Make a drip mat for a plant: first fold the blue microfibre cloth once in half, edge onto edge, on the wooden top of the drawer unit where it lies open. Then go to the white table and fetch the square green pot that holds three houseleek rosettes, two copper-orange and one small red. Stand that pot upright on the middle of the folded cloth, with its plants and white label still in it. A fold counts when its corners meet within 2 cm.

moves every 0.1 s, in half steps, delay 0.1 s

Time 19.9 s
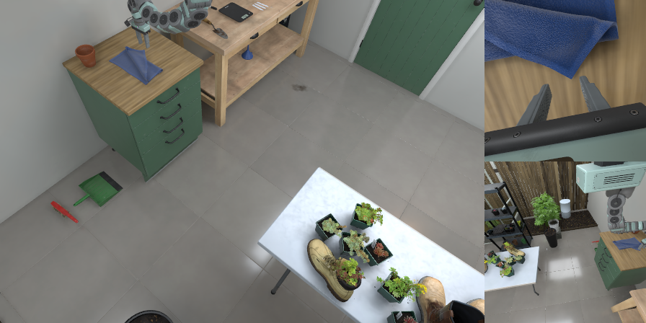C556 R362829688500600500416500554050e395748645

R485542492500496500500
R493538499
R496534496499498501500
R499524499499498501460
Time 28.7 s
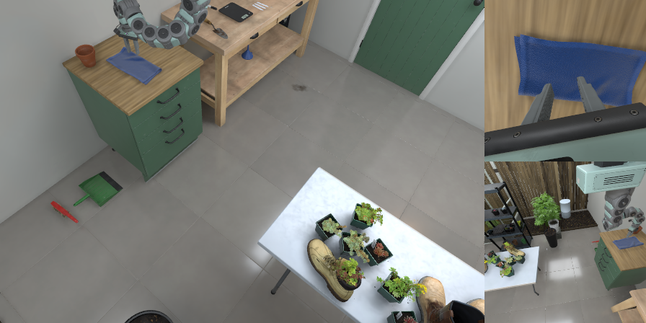C556 R361811639500600500402500520042e393739596

R542568404500462500500e569544422
R542568407500462500500e576546429
R539564414501464501500e567534436
R529552434500472500500
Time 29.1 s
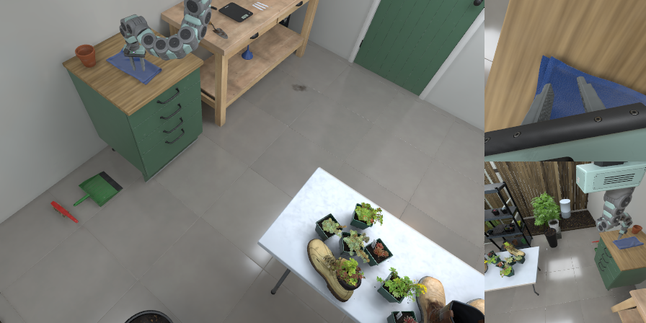C556 R370825620500600500400500492042e408748581

R517540456500482500500
R507534480500492500500
R506534490e516522500
R500528500e510522506
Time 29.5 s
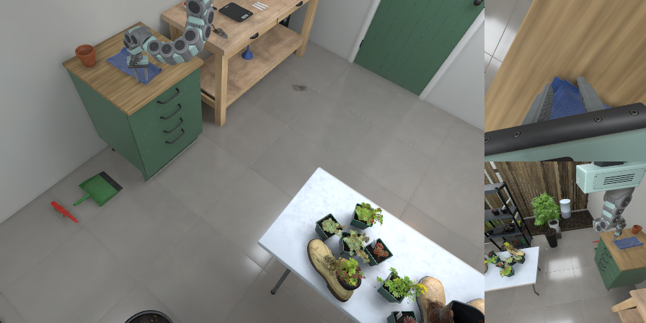C556 R372833614501600500401501484042e412751578

R499524501501500501460
R497516500500500500460
R500506500499500501460
hold
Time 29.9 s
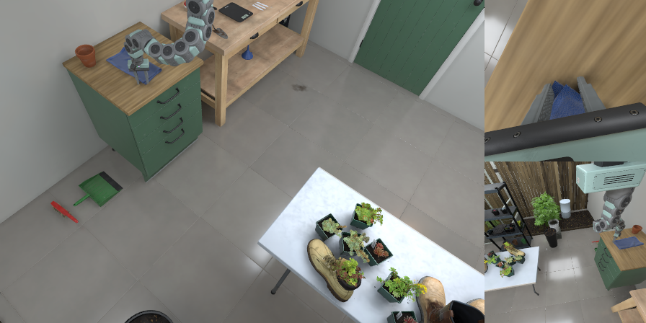C556 R372837614500600500401500484036e413754578

R500498500500500500490
R497498500500500500490
R500500500500500500490
R501500501500500500490
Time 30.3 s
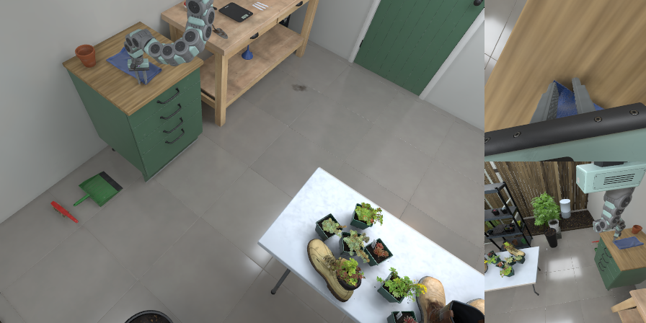C556 R372836614500600499401500484026e413754578

R500500500
R500500500500500500490
R500500500500500500492
R500500500500500500494
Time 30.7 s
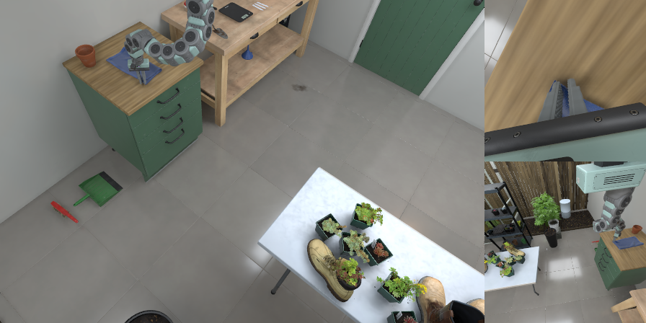C556 R372836614500600500401500484007e413754578

hold
R500500500
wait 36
R500498500
R501486499
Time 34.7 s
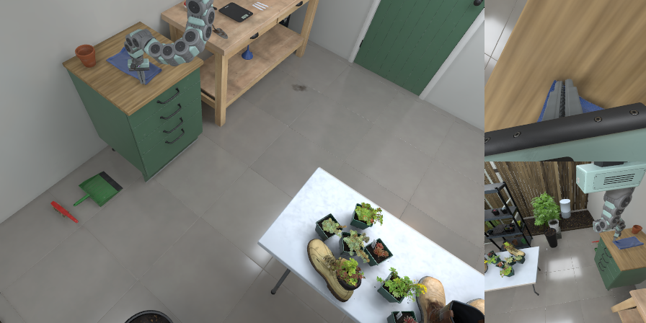C556 R372836614500600500401500484004e413754578

R504474498
R511470496
R517474496
R518492495
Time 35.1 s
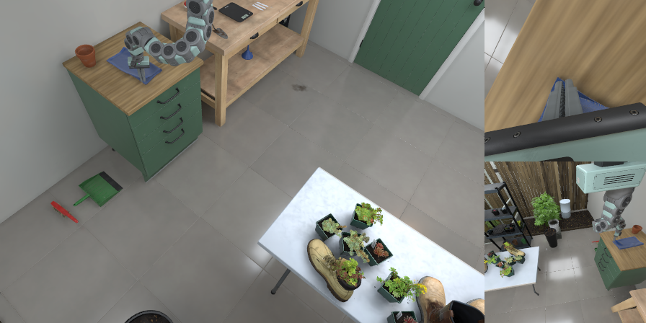C556 R374831613500600500401500484004e414751576

R515514495
R511526496
R504524498
R500514500
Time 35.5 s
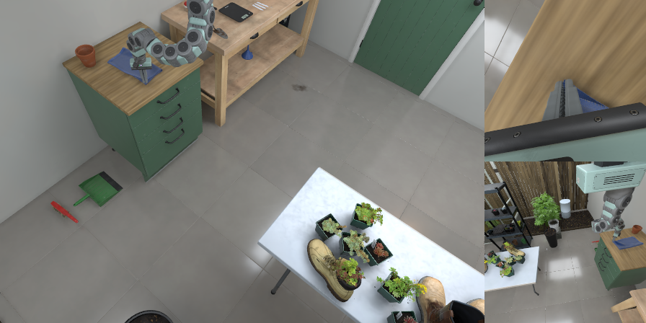C556 R376834613500600499401500484004e416753576

hold
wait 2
R500500500500500500522
hold
hold
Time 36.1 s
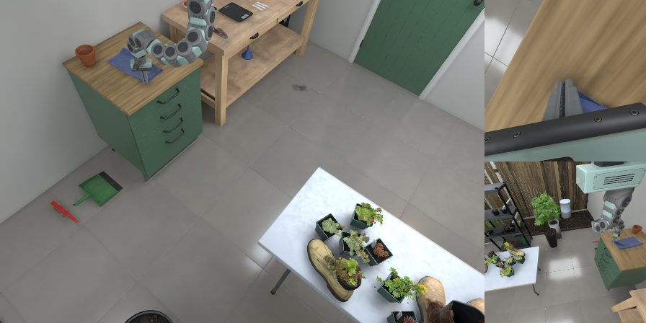C556 R376835612500600499401500484009e416753576

hold
hold
hold
R500498500500500500524
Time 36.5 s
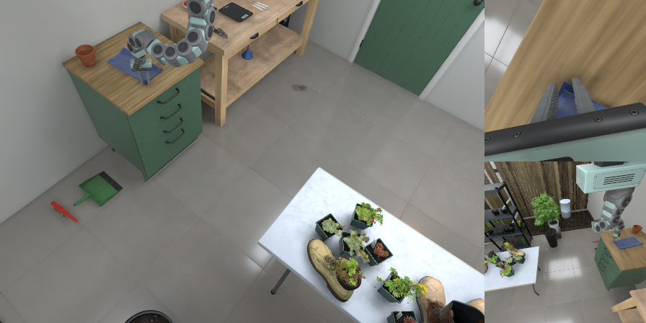C556 R376835612500600499401500484026e416753576

R500482500
R499460504
R487438523500508500500
R475428547500518500500
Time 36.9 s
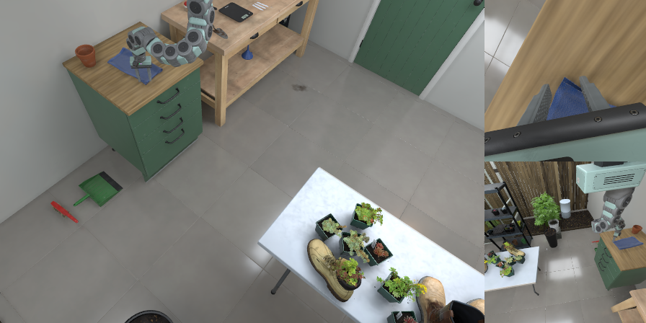C556 R376828614500600499401500486050e415750576

R458430572500528500500e432464547
R456440586500534497500e417456560
R446442597500538500500e418458574
R451444595500538500500e428466581
